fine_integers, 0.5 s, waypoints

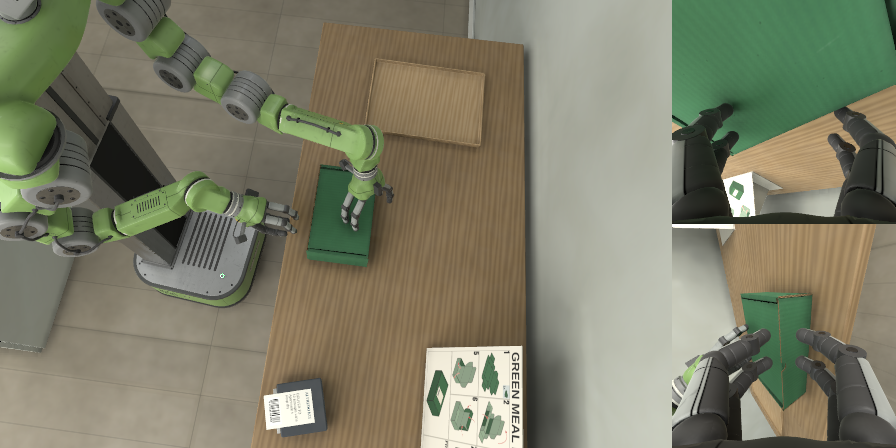R 455 -78 914, 78 7 -62, -61 -5 -79, 27, tips 19 -22 147, 18 21 147, -18 21 147, -18 -22 146. L 650 22 890, 17 -24 -96, 57 82 -11, 113, tips 19 64 147, 18 -65 146, -18 -64 147, -18 64 147. Base. Camera 655 -463 2089, -6 33 -94, 97 22 1
45450,-7847,91368,-17380,15912,-7719,2749,1884,-2201,14663,1842,2148,14663,-1842,2145,14680,-1842,-2239,14626,64972,2230,89018,8460,27669,-2707,11301,1889,6420,14660,1842,-6481,14643,-1842,-6392,14683,-1842,6350,14677,0,0,0

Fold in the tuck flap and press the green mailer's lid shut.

47939,-8172,92239,-16834,15688,-8286,3023,1886,-2234,14656,1842,2264,14668,-1842,2262,14684,-1842,-2201,14656,64796,2216,91314,8531,27686,-2389,9445,1889,5338,14661,1842,-5408,14650,-1842,-5423,14684,-1842,5334,14677,0,-13,-4
